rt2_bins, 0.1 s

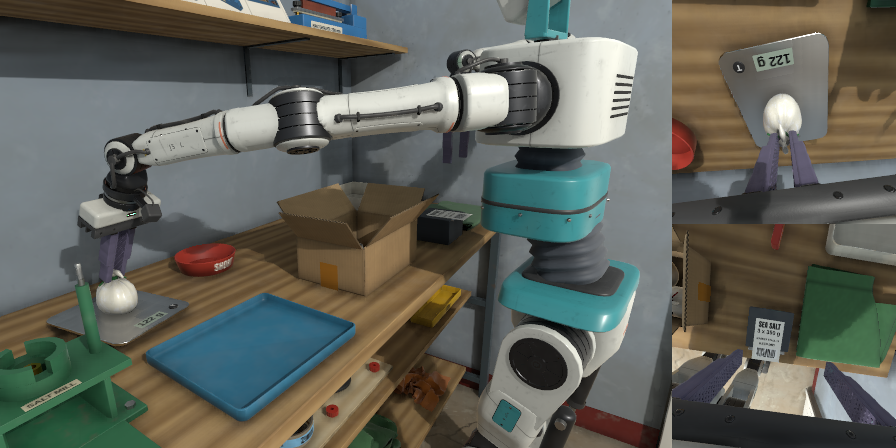R 360 -241 243, 1 0 -100, 13 -99 0, 128. L 629 643 98, 43 11 -90, -24 97 0, 17. Base. Camera -202 899 400, 65 -71 -28, -74 -67 -3

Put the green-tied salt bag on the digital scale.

0 128 128 128 128 128 128 0 128 128 128 128 128 128 151 128 128 128
